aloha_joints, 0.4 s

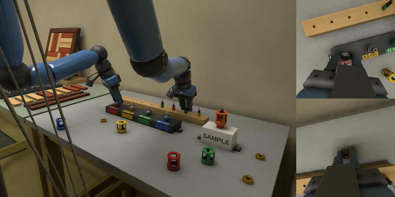R joints -13 28 59 -5 -67 14, 657 -98 869, 34 0 -94, 0 -100 0, 24. L joints -5 -6 111 7 -86 -19, 464 155 911, 31 -14 -94, -42 -91 0, 43. Torso joints 777. Base. Camera -171 -516 1203, 75 59 -30, 61 -79 0
[-0.092, -0.105, 1.930, 0.115, -1.496, -0.330, 0.45, -0.231, 0.481, 1.024, -0.086, -1.168, 0.253, 0.25, 0.777, 0.000, 0.000, 0.000]

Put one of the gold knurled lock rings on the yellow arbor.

[-0.092, -0.090, 1.967, 0.111, -1.555, -0.324, 0.45, -0.232, 0.479, 1.029, -0.086, -1.172, 0.254, 0.00, 0.777, 0.000, 0.000, 0.000]
